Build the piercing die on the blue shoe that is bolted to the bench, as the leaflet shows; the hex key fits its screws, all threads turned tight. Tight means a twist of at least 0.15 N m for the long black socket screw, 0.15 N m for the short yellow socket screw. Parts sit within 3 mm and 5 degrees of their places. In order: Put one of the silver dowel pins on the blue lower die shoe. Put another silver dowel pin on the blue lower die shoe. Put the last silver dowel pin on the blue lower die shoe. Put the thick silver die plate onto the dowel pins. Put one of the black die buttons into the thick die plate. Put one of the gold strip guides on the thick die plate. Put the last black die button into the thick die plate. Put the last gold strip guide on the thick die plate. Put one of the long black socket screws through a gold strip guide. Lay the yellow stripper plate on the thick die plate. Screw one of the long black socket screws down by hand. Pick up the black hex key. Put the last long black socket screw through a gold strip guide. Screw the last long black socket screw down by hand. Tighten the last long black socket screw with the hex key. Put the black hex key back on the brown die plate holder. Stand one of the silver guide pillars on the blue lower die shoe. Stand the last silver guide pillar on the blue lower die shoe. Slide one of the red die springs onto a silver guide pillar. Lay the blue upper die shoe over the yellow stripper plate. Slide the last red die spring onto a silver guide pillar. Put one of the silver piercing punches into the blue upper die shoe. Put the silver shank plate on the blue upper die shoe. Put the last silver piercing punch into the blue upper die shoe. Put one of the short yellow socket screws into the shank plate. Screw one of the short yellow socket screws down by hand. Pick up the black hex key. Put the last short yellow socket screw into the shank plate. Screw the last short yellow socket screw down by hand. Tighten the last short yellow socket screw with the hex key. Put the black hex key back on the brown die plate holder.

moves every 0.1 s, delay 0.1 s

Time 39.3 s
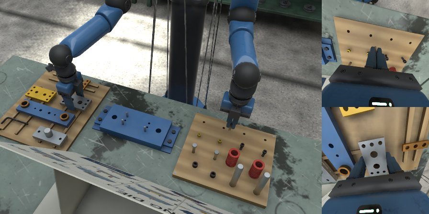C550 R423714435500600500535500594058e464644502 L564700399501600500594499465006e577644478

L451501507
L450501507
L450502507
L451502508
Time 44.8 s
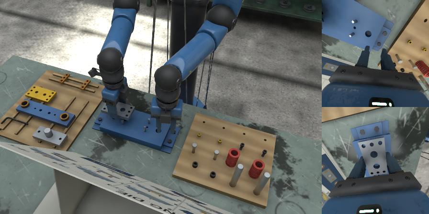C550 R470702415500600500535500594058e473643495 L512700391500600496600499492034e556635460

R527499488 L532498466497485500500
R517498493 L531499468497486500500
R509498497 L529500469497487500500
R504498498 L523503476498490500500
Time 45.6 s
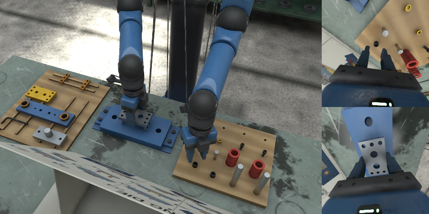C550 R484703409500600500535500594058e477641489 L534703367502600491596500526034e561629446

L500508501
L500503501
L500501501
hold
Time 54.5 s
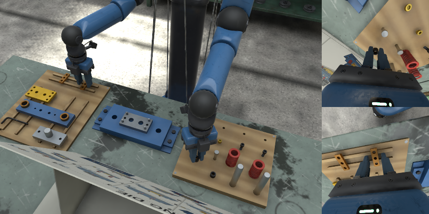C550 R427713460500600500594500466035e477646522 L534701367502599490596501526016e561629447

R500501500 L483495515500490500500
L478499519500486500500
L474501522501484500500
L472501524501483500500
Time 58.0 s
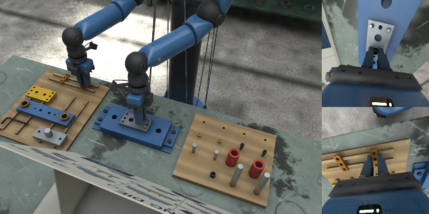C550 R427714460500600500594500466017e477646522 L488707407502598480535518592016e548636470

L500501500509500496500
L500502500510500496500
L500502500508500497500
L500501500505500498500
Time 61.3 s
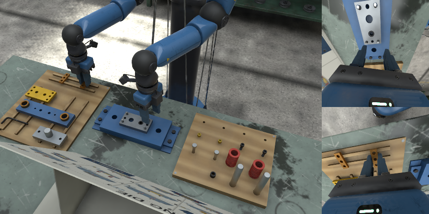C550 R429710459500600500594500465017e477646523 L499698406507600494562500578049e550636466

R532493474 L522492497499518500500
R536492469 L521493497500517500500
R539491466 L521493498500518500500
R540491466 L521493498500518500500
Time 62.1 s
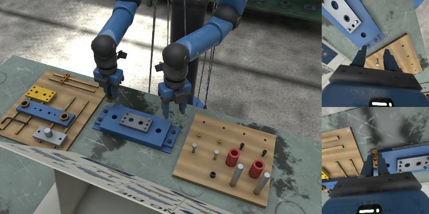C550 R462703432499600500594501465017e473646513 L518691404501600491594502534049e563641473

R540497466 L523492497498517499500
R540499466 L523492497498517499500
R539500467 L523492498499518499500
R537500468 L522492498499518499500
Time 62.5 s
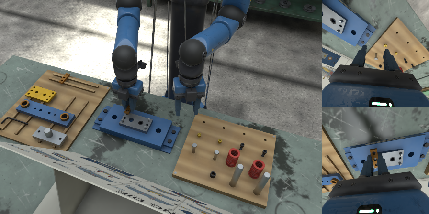C550 R480702417499600500594501466017e475644499 L529688402499599488600501507049e568643477

R531500474500501499500 L523492497498518500500
R523500481 L523492497498517500500
R514500488 L521492498499516499500
R508500493 L519493499499515499500
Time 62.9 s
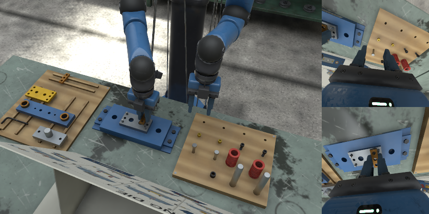C550 R492702407500600500594500465017e480640486 L539684401496599486598501480049e573644480

R504500497 L514495499499511499500
L509497499499507499500
L504498499
L501499500500501500500
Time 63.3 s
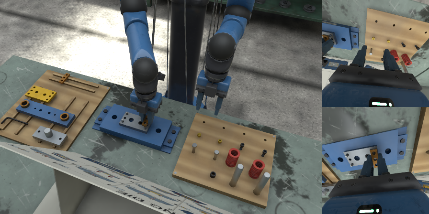C550 R494702405500600500594500465017e480639484 L544682401495599486594500465049e574645481

hold
hold
R500499500
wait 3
R500501500
R500503499499499500500
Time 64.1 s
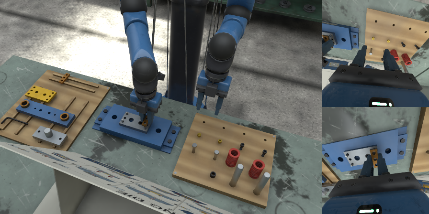C550 R494702405500600500594500465017e480639484 L544682401495599486594500465049e574645481

R500504498
R500505499500499501500
R500505500
R500505501500500500500
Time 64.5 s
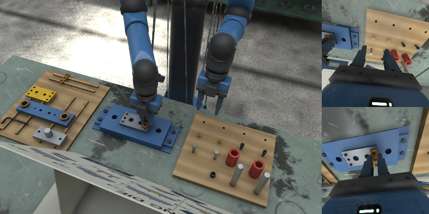C550 R494705405499600500594500466017e481638483 L544682401495599486594500465049e574645481

R499505501
R499505500
R500505500
R501505500
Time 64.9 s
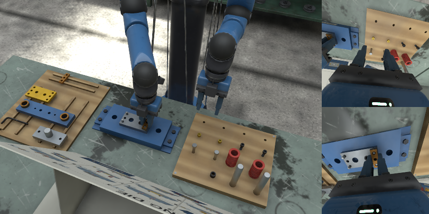C550 R494707405500600500594500466017e481638483 L544682401495599486594500465049e574645481

R500505500
hold
R500502500
hold
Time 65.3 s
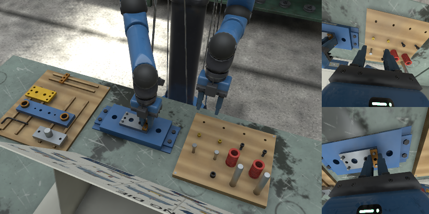C550 R494708405500600500594500466017e481638483 L545682401495599486594500465049e574644481

hold
R500500500500500500511
R500499500
R500498500
R500497500
R500493501
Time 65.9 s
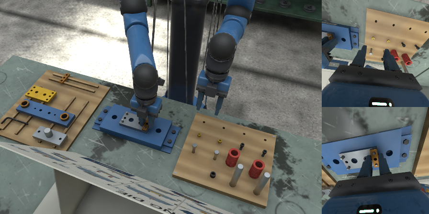C550 R494708404500600500594500466028e481638483 L544682401495599486594500465049e574645481

R500488501
R500487500
R500489500
R500494500
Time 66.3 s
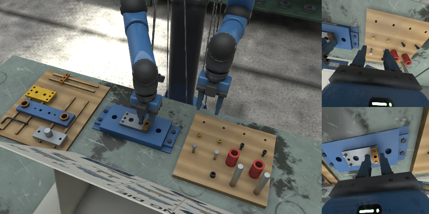C550 R494704405500600500594500466028e481638483 L544682401495599486594500465049e574645481

hold
hold
R500499500 L500501500
Re500506501 L500505500e500505500
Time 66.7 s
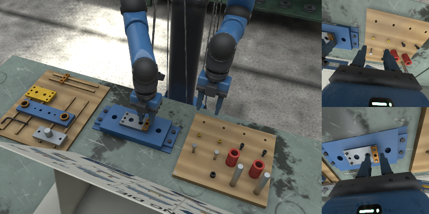C550 R494702405500600500594500466028e481638484 L544682401495599486594500465049e574645481

Re500511501 L500509500e500510500
Re500512501 L500511500e500512500
Re500510500 L500509500e500510500
R500500500 L500505500e500506500
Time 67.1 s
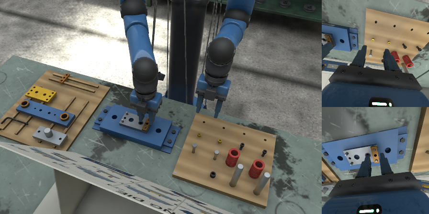C550 R494702405500600500594500466028e481642484 L544687401495599486594500465049e574648481

hold
hold
hold
R499500501500500500507 L500500500500499500485
R492499506 L501502495500496500500
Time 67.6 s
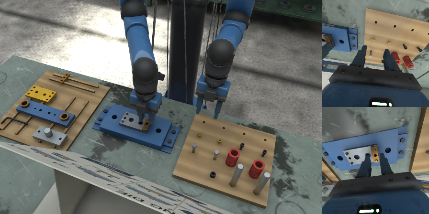C550 R494702405500600500594500466028e481644484 L544687400495599486594500465049e574650481

R483499513 L501503488500493500500
R473498520 L501505481501489500500
R465498525 L502506476501485500500
R461499528 L502506474501483500500
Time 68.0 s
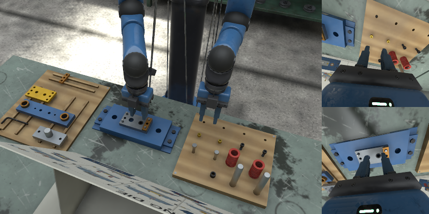C550 R485701411500600499594500466035e478646490 L545689394497599486598500478034e573649477

R460499529 L502507473501483500500
R460501529 L503508473500483500500
R461502529500500501500 L503507473500483500500
R460503529 L503507473501483500500
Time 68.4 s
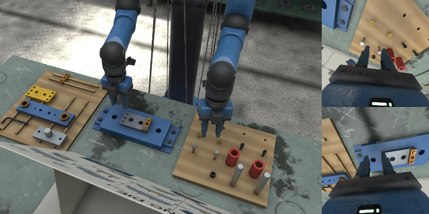C550 R466701424500600499594500466035e473649502 L546693382500599487600500505034e570645466

R460504529 L503507472501482500500
R460504529 L502507472500482500500
R459504529 L502507473500483500500
R459504529 L502507474501484501500
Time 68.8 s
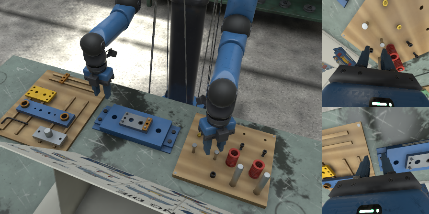C550 R448703437500600499594500466035e473651513 L547696369504599489595500532034e568640454

R460504529 L502507476501484501500
R460503529 L501506482500487500500
R459503529 L501507488500491500500
R459504529 L501513493500495500500
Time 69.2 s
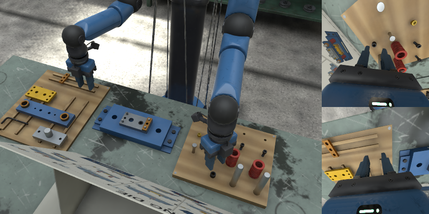C550 R430704450500600499594500466035e474651517 L548700360505600492586500552034e566632442

R460504529 L501518496
R461503527 L500515498
R463503525 L500508499
R470503521 L500504500
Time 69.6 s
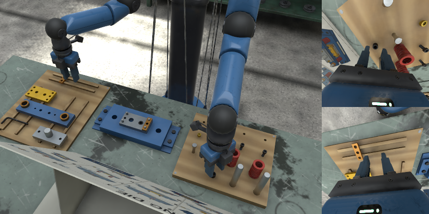C550 R413706462500600499594500466035e473651517 L548706358505600492584500554034e565629438

R478502516501501500500 L500502500
R486501509
R492500505
R496500503
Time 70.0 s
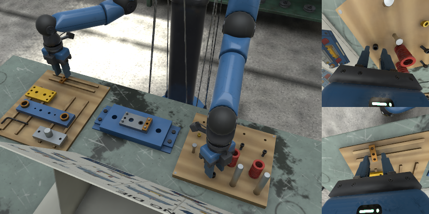C550 R404707468500600500594500465035e469651515 L548707358505600492584500554034e565629438

hold
hold
hold
hold
R500507501 L500505500
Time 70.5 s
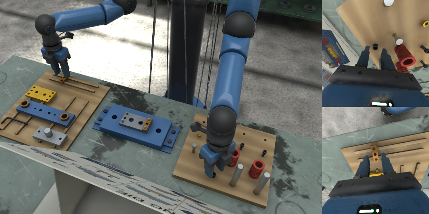C550 R404707469500600500594500465035e469651515 L548707358505600492584500554034e565629438

R500514502500499500500 L500511501
R500514502 L500511501
R501512501 L500509500
R501507500 L500505500
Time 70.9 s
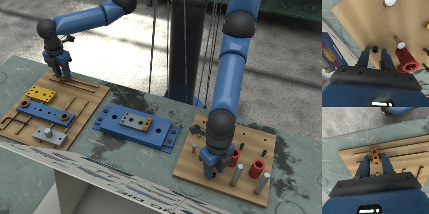C550 R403712469500600500594500466035e469651515 L548711358505600492584500554034e564628437

hold
hold
R500499500500500500465 L500500500500499500465
R500500500
hold
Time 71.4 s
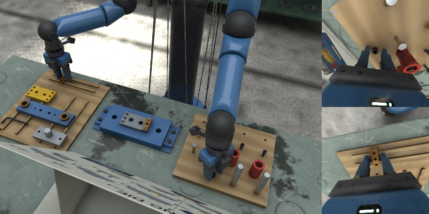C550 R404713469500600500594500466035e469651515 L548712358505600492584500555034e564627436

L500500500
hold
hold
hold
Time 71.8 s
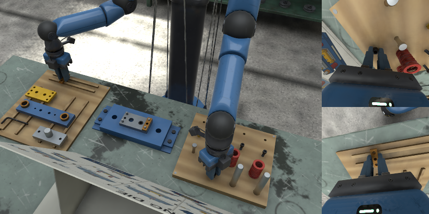C550 R404714469500600500594500466017e469651515 L548712358506600492584500555016e564627436

hold
R500500500
L500501500
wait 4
R500501500
hold
hold
L500490500
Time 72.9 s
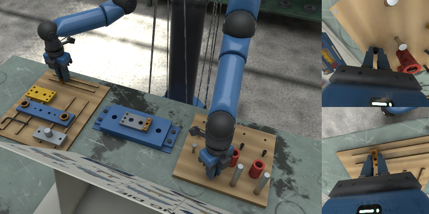C550 R404714469500600500594500466017e469651515 L548712358505600492584500555016e564626436

L499478501
L493475505500499500500
L486477511500497500500
L476482519500493500500
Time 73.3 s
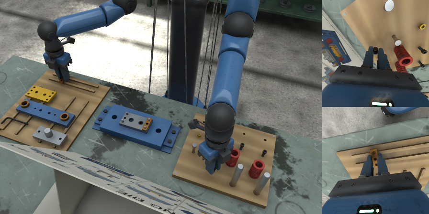C550 R404714469500600500594500466017e469651515 L546704360505600492583500556016e564630440

L466487525500491500500
L461491529500490500500
L459494531500489500500
L459498532501489500500
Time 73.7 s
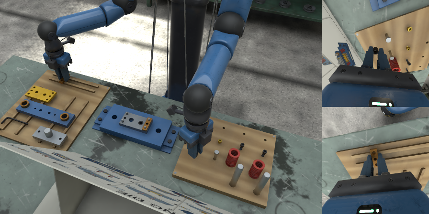C550 R404714469500600500594500466017e469651515 L531698371507599492574501567016e560635448

L458501532501489500500
L458502532500489500500
L458502532500489500500
L458503531500489501500
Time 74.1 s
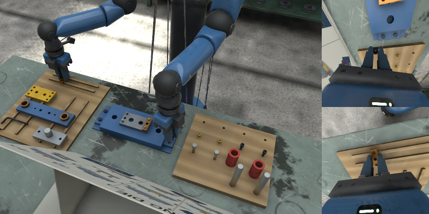C550 R404714469500600500594500466017e469651515 L512698385509599493562500579016e553637455

L459502531500489501500
L458502532501489501500
L459502531501489500500
L461502529500489500500
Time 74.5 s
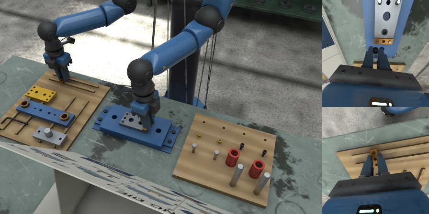C550 R404714469500600500594500466017e469651515 L494700399509599495547500588016e545636459

L465502526500491501500
L474504520500493501500
L484505512500496500500
L493507505
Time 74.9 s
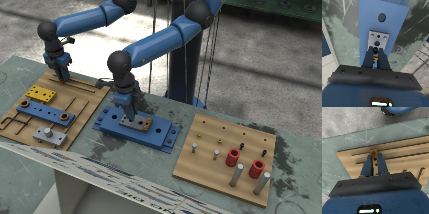C550 R404714469500600500594500466017e469651515 L480701410510599496536500593016e537632461

L498507501
hold
L500502500
hold
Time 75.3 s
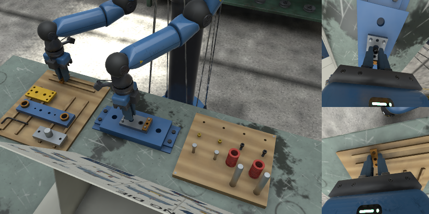C550 R404714469500600500594500466017e469651515 L479703410510599496535500594016e535631461

L500500500500499500500
hold
hold
hold
L500501500495500502500
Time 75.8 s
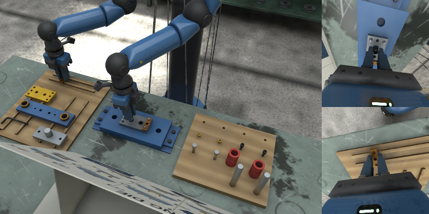C550 R404714469500600500594500466017e469651515 L479704410510599496534500594016e535631461

L500503499490500504500
L500504500488500505500
L500503501488500504500
L500503501493500502500
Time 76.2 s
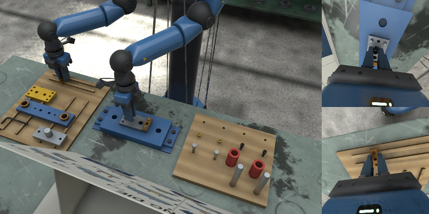C550 R404714469500600500594500466017e469651515 L479705410505599484534513593016e540636466

L500503501
L500503501
L501502502501500500500
L501500501504500499500
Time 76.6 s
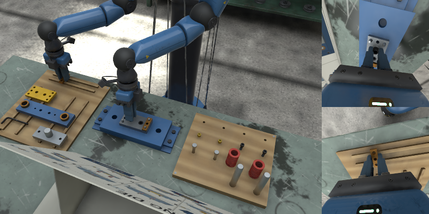C550 R404714469500600500594500466017e469651515 L479706411503598478534520592016e542638469

L500500500508500497500
L500501500510500496500
L499502499510501496500
L499502499508500497500
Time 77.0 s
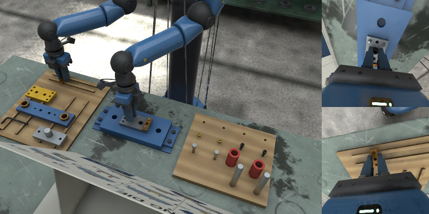C550 R404714469500600500594500466017e469651515 L479707411506599488534509594016e539635465

L500501499504500499500
L500502500502500500500
L500502500
hold
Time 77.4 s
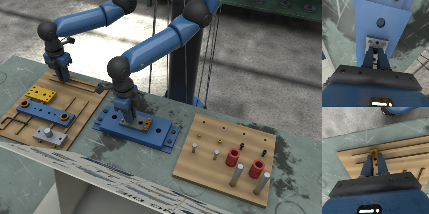C550 R404714469500600500594500466017e469651515 L479708410509600497535500594016e535631461

hold
L500500500500500499511
L500499500
hold
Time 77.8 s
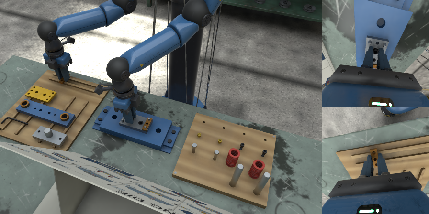C550 R404714469500600500594500466017e469651515 L479708410510599497535500594016e535631460

L500498500
L500496500
L500494500500500500485
L500495500
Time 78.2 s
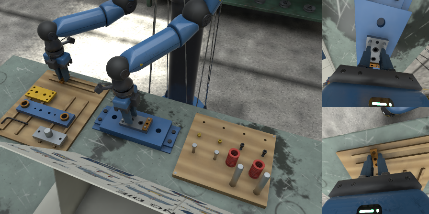C550 R404714469500600500594500466017e469651515 L479707410510599497535500594027e535631460

R500500500
R501493499
R504487496 L500501500
R512488490 L500503500
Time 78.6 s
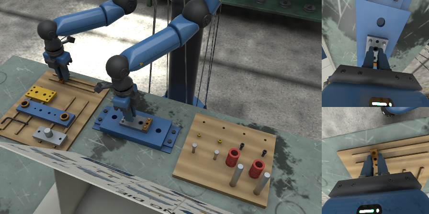C550 R404712469500600500594500466017e469651515 L479706410510599497535500594012e535631461

R521493483 L500505501
R529494477 L500505501
R534494472 L500503500
R537495469 L501493499
